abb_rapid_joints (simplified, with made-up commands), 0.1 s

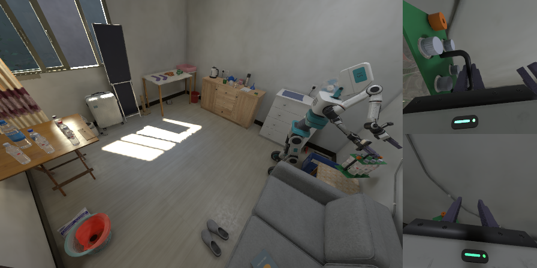R joints 150 -15 145 134 141 59 -139, 543 -351 1134, 93 0 -38, 0 -100 0, 50. L joints 46 -8 -75 64 -43 -12 -4, 554 -301 951, 57 -82 -7, 4 -6 100, 13. Torso joints 383. Base. Camera -539 -1898 1783, -33 70 -63, 87 49 8
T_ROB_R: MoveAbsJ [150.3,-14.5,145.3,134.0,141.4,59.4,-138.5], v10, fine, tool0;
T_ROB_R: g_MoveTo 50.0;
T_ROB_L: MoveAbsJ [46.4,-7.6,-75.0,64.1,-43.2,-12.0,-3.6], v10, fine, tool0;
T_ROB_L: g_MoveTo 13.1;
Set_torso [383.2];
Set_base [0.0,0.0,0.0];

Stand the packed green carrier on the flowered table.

T_ROB_R: MoveAbsJ [151.3,-15.0,145.1,134.6,140.8,59.1,-138.2], v80, fine, tool0;
T_ROB_L: MoveAbsJ [47.7,-6.9,-75.5,66.7,-39.6,-13.6,-5.7], v150, fine, tool0;
T_ROB_L: g_MoveTo 0.4;
Set_torso [369.3];
